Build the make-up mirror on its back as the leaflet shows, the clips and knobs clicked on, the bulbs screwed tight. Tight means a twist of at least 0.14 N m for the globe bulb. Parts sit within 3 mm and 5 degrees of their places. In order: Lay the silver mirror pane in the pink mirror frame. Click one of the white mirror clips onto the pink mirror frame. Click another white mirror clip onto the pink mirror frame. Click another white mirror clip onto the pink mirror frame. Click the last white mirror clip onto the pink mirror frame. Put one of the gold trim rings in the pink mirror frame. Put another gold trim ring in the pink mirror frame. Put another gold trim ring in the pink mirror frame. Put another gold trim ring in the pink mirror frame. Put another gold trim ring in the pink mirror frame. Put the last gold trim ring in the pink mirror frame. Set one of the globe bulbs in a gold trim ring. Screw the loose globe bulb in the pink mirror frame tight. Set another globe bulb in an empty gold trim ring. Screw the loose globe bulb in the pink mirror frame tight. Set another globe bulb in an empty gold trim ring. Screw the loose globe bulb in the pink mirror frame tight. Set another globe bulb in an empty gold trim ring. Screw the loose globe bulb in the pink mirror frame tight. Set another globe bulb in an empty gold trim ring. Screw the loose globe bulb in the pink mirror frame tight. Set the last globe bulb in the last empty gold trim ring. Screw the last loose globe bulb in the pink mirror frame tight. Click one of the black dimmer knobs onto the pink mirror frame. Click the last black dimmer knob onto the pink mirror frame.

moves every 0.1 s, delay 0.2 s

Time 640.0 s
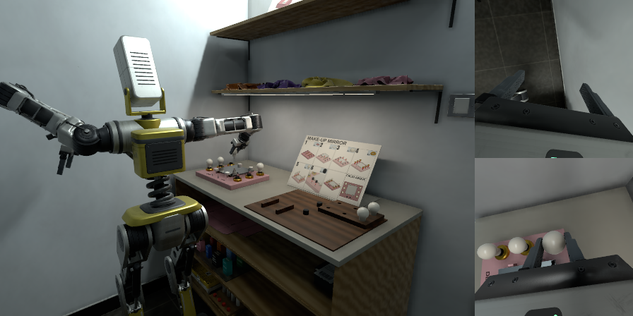C513 R489592691453574549573500569040e518535593 L299583550467594490472500596110e300499493

R496506501500495500500
R500504499500499500500
R501502499
hold
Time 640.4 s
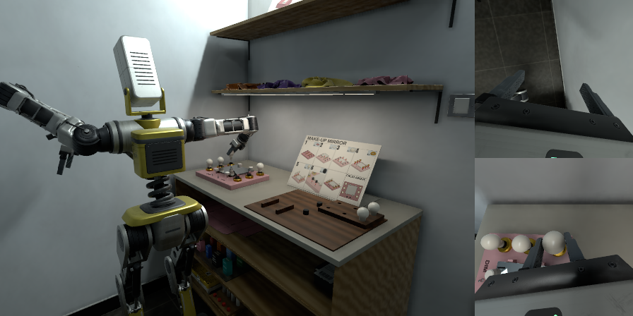C513 R484595692445573540559500581040e514537600 L299583550467594490472500596110e300499493

hold
R499502500
R499505500
R499509500
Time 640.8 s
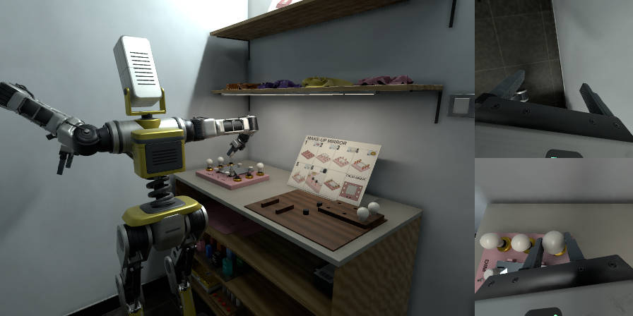C513 R484595692445573540559500581040e514537600 L299583550467594490472500596110e300499493

R500512500
R501511500
R501508500
R500506500
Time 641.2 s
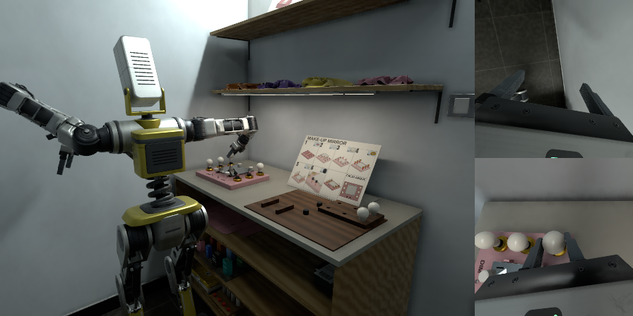C513 R484599692445573540559500581040e513538601 L299583550467594490472500596110e300499493

R500506500
R500504500
hold
hold
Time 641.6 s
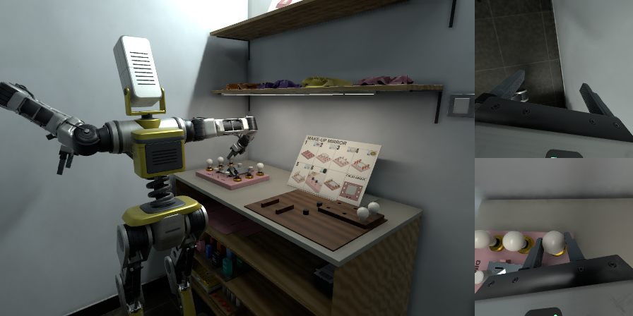C513 R484601692445573540559500581040e512538602 L299583550467594490472500596110e300499493

R500503500500500500512
hold
hold
hold
R500499500499500498500
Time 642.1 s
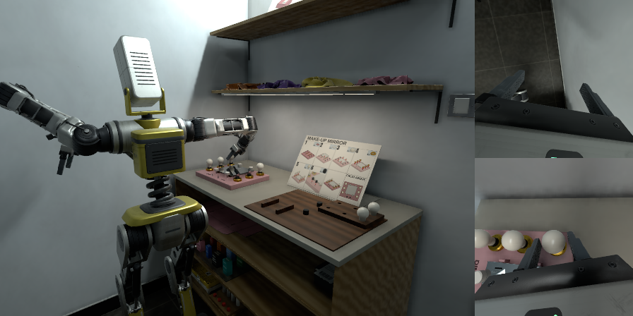C513 R484602692445573540559500581052e512538602 L299583550467594490472500596110e300499493

R500499499493499491500
R500500499488499484500
R502501499486500481500
R503501499485501480500
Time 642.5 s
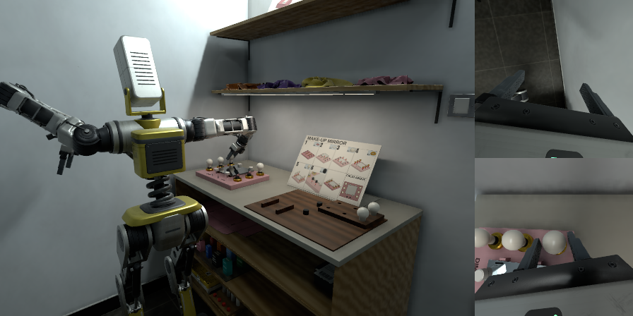C513 R484602692451580535558500581052e512539603 L299583550467594490472500596110e300499493

R503501499485501479500
R503501499485500479500
R503501499485500480500
R502500499486500481500
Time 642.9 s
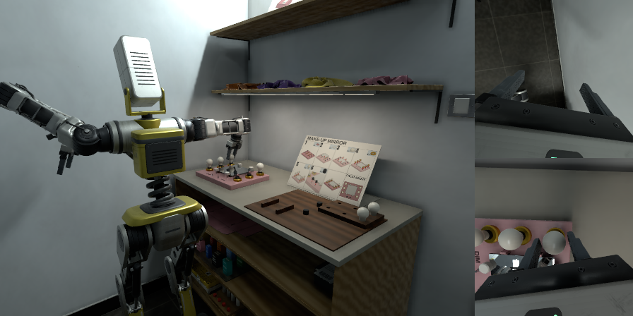C513 R485602692478596516559500581052e505540610 L299583550467594490472500596110e300499493

R501500499492500488500e480497516
hold
hold
R500501500500500500500
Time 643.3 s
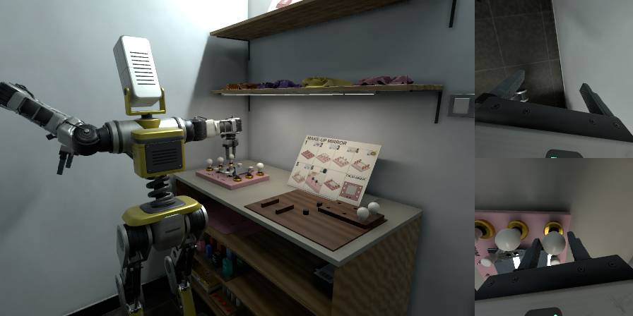C513 R486602691500600500559500581052e493540620 L299583550467594490472500596110e300499493

R500500500500496500500
R500500500500475500500
R500500500500452500500
R500500500500442500500
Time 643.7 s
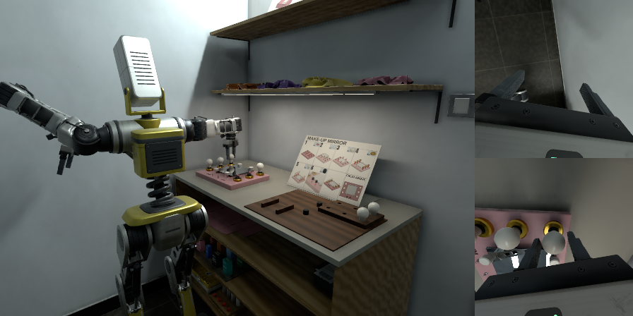C513 R486602691500600500553500585052e493540620 L299583550467594490472500596110e300499493

R500500500500440500500
R500500500500440500500
R500500500499440500500
R500500500499440500500
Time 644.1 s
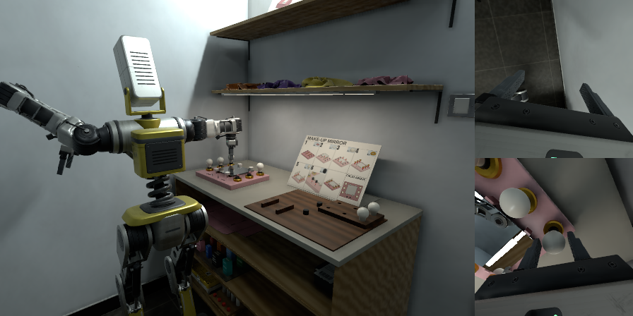C513 R486602691500600500471500596052e493540620 L299583550467594490472500596110e300499493

R500500500500441500500
R500500500500445500500
R500500500500453500496
R500500500500471500500
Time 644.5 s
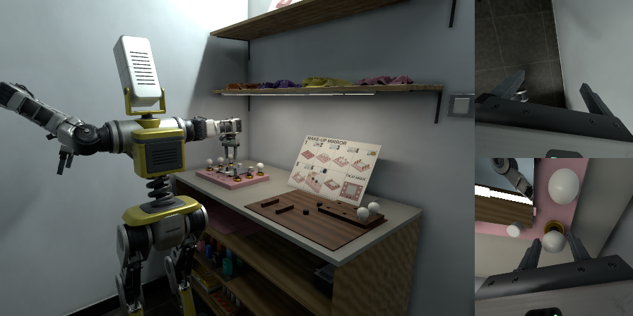C513 R486602691500600500408500538052e493541620 L299583550467594490472500596110e300499493

R500500500500490500496
R500500500500499500496
R500500500500500500496
R500500500500500500496
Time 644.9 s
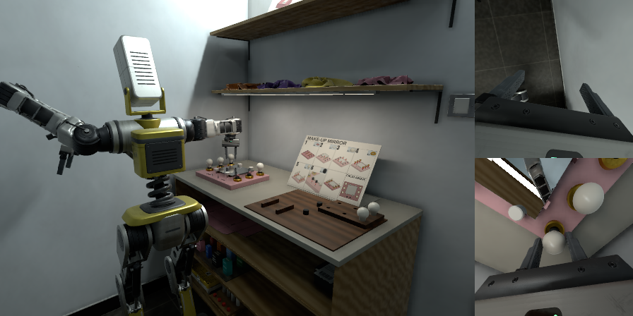C513 R486602691500600500400500504044e493541620 L299583550467594490472500596110e300499493

R500500500500500500496
R500500500500500500496
hold
R500500500500500500496
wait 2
R500501500500525500500
R500501500500550500500
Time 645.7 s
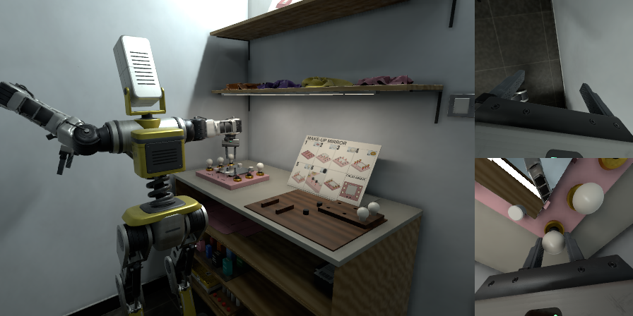C513 R486602691500600500400500504040e493541620 L299583550467594490472500596110e300499493

R500501500500560500500e500497501
R500501500500560500500
R500501500500560500500
R500501500500560500500
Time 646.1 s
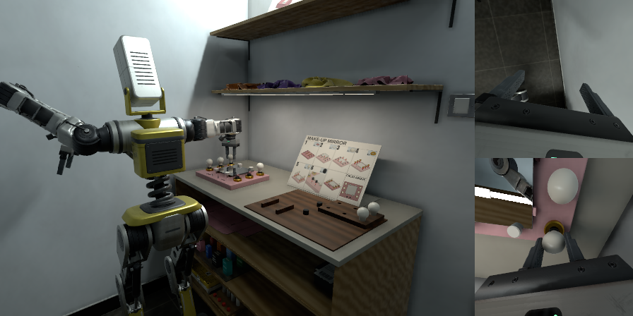C513 R486602691500600500419500559040e493540620 L299583550467594490472500596110e300499493

R500501500500560500500
R500501500500560500500
R500501500500560499500
R500501500500560499500
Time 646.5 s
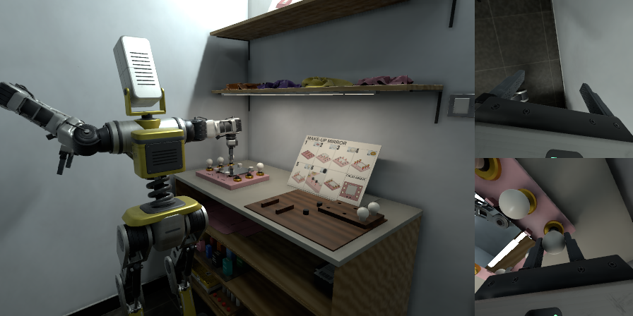C513 R486602691500600500495500600040e493541620 L299583550467594490472500596110e300499493

R500501500500560500500
R500501500501560500500
R500501500500560499500e500497500
R500501500500560499500
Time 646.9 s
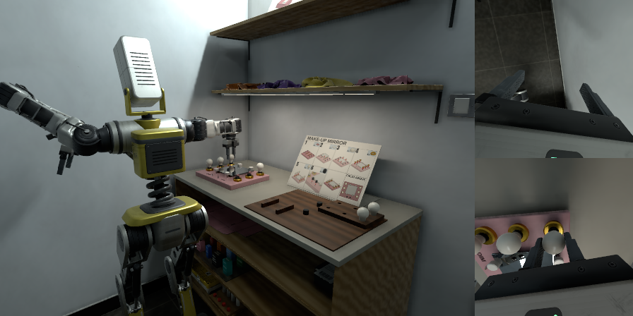C513 R486603691500600500575501566040e493541620 L299583550467594490472500596110e300499493

R500501500500561499500
R500501500500560499500
R501501500500560499500
R501501500500560499500
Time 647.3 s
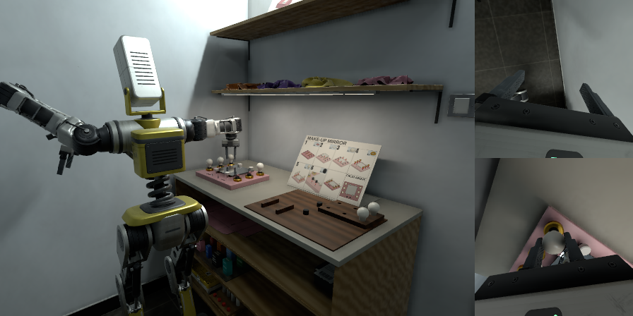C513 R486603691500600500598500482040e493540620 L299583550467594490472500596110e300499493

R500501500500560499500
R500501500499560500500
R500501500499560500500
R500501500500561500500
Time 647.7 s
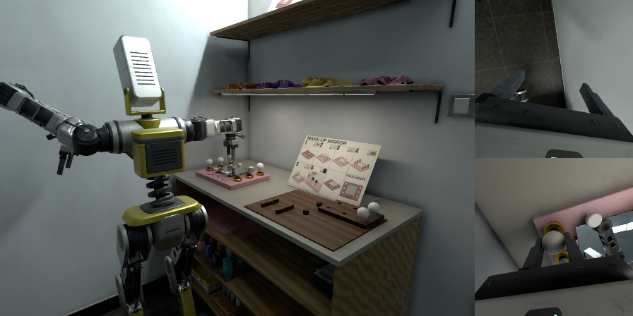C513 R486603691500600501548500412040e493540619 L299583550467594490472500596110e300499493

R500501500500561500500e500497502
R500501500500560500500
R500501500500560500500
R500501500500556500500
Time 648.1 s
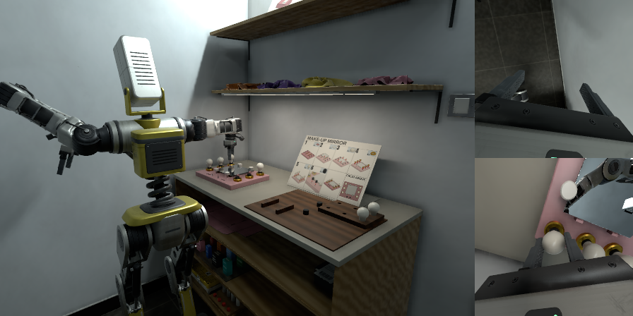C513 R486603691500600500460500408040e493540620 L299583550467594490472500596110e300499493

R500501500500536500500
R500501500500515500510
R500501500500504500508
hold
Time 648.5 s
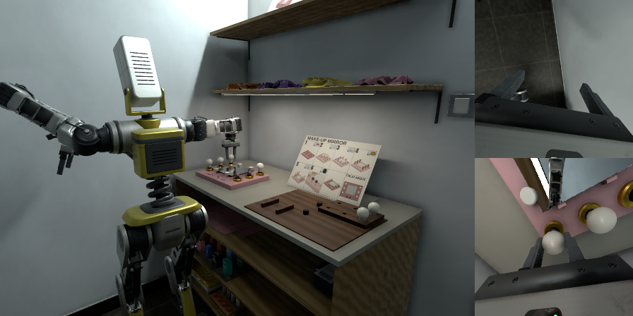C513 R486603691500600500409500460040e493540620 L299583550467594490472500596110e300499493

hold
hold
hold
R501499500500475500500
R500499500500450500500
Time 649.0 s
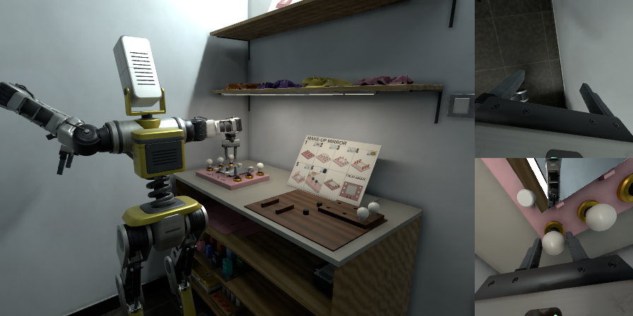C513 R486603691500600500407500463048e493540620 L299583550467594490472500596110e300499493

R500500500499441500500
R500500500499440500500
R500500500500440500500
R500500500500440500500
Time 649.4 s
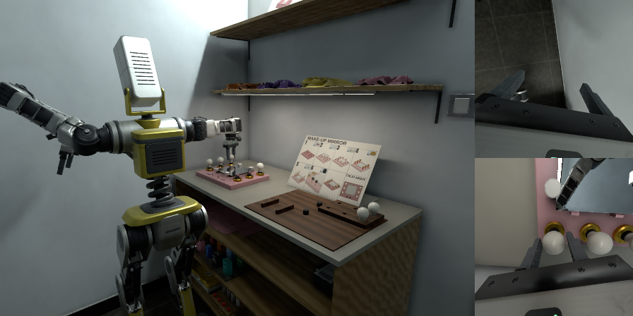C513 R486603691500600500453500412048e493540620 L299583550467594490472500596110e300499493

R500500500500440500500
R500500500500440501500
R501500500500440500500e501498500
R500500500500440500500
